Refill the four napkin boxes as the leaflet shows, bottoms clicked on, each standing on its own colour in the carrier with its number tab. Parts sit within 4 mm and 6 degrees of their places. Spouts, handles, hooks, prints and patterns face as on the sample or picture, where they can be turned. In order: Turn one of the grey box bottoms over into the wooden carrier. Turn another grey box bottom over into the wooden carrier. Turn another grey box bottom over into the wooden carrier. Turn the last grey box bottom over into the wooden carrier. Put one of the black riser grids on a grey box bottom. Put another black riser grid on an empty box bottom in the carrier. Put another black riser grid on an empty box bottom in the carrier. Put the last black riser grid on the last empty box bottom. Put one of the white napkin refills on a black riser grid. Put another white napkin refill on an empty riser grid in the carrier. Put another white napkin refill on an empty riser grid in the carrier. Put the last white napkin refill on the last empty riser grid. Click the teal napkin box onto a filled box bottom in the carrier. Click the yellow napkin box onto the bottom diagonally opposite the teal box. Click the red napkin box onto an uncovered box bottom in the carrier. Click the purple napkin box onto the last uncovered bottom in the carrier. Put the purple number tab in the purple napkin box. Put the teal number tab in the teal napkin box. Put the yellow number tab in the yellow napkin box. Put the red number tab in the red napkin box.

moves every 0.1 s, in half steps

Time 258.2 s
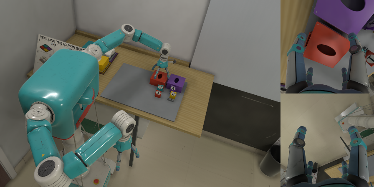C544 R501722386499600500515500599126t500427624i573500623m500573623r428500623e446685342 L569775592499600499579500439126t500573624i573500623m500428623r427500623e497703604

R492494503 L491494507
hold
hold
hold
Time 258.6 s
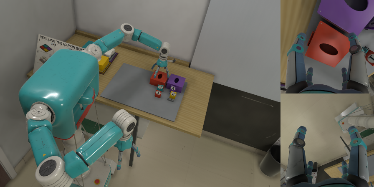C544 R502721387500600500513500599126t500427624i573500623m500573623r428500623e449685342 L567775595500600499580500440126t500573624i573500623m500428623r427500623e497703604

hold
hold
hold
hold
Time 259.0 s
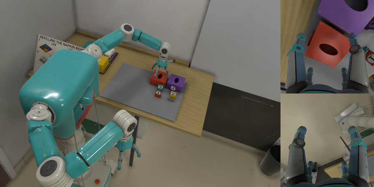C544 R502721387500600500513500599126t500427624i573500623m500573623r428500623e449685342 L566775595500600499580500440126t500573624i573500623m500428623r427500623e497703604

hold
L498498498500498500500 B500500500
L490500482500492500500
L483502463500484500500
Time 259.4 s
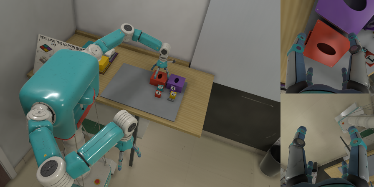C544 R503722387500600500513500599126t500427624i573500623m500573623r428500623e450685342 L566775592500600499583500444126t500573624i573500623m500428623r427500623e497703605

L474504440500474500500
L470506427500468498500
L474512440500474498500
L483518461500482500500
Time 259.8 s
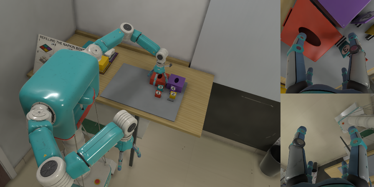C544 R502722387500600500513500599126t500427624i573500623m500573623r428500623e449685342 L560778579501600500592499461126t500573624i573500623m500428623r427500623e496702605

L490524482
L493522495
L490514503
L485504506
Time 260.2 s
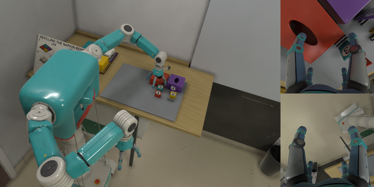C544 R503722387500600500513500599126t500427624i573500623m500573623r428500623e449685342 L558782577500600500593500463126t500573624i573500623m500428623r427500623e497704605

L482500510
L481496507
L487492506
L495486503
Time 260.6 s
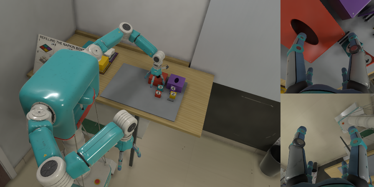C544 R502722387500600500513500599126t500427624i573500623m500573623r428500623e449685342 L556782579500600500593500463126t500573624i572500623m500428623r427500623e494702607

L503474508
L510464518
L524468546
L538478570
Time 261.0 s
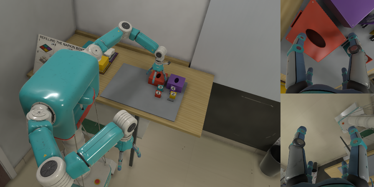C544 R502722387500600500513500599126t500427624i573500623m500573623r428500623e449685342 L560776586500600500593500463126t500573624i572500623m500428623r427500623e493700607

L537488568
L527492550
L512494526
L503496508
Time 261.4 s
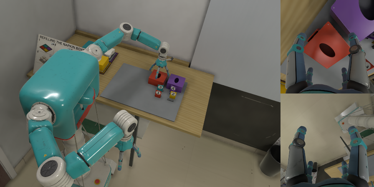C544 R503722387500600500513500599126t500427624i573500623m500573623r428500623e449685342 L565774595500600499593499463126t500573624i572500623m500428623r427500623e495702606

hold
hold
L498502502
L500506502
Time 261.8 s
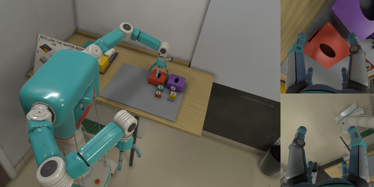C544 R503722387500600500513500599126t500427624i573500623m500573623r428500623e449685342 L565775595500600500593499463126t500573624i572500623m500428623r427500623e495702606

L500512502502502500500
L497520504
L497532504500502500500
L498540502
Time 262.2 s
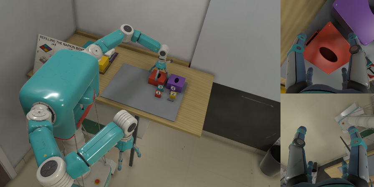C544 R502722387500600500513500599126t500427624i573500623m500573623r428500623e449685342 L565781596500600500592500462126t500573624i572500623m500428623r427500623e496704605

L498534500
L498520500
hold
hold
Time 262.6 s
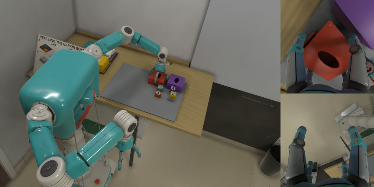C544 R502722387500600500513500599126t500427624i573500623m500573623r428500623e449685342 L564785596500600500592500462126t500573624i572500623m500428623r427500623e497707605

L500498500
hold
Lt500496499i495500500m500504499
Lt500495500m500505500
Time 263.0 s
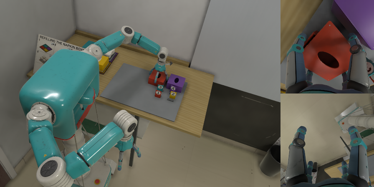C544 R502722387500600500513500599126t500427624i573500623m500573623r428500623e449685342 L565786596500600500592500462126t500570623i570500623m500431623r427500623e497707605

Li495500500
Lt500496500i501500500m500504500
Li501500500m500504500
Lt500497499m500504499
Lt500502500m500504500
Lt500498501i493500502m500505501r507500502
Lt500491503i484500504m500513503r516500505
Lt500484503i476500504m500522503r525500506
